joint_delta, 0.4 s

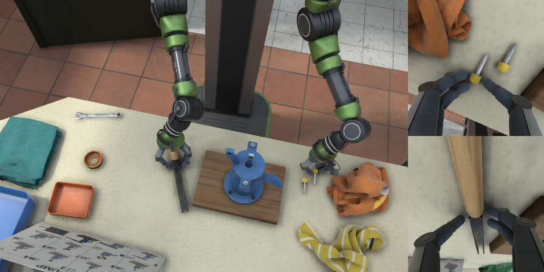R joints -21 2 69 -46 -60 -64, 517 -121 22, 30 15 -94, -38 93 2, 39, tips 0 -29 145, 12 27 146, -12 27 146. L joints 31 4 68 43 -78 70, 450 351 18, 7 0 -100, 40 -91 3, 25, tips 0 21 145, 12 -24 147, -12 -18 146. Torso joints 831. Camera 1038 64 1277, -45 -8 -89, -18 98 1

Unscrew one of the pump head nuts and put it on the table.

R499467636535430422499t500502500i500498500m500499500 L499467630491429566501t500501500i500503500m500497501
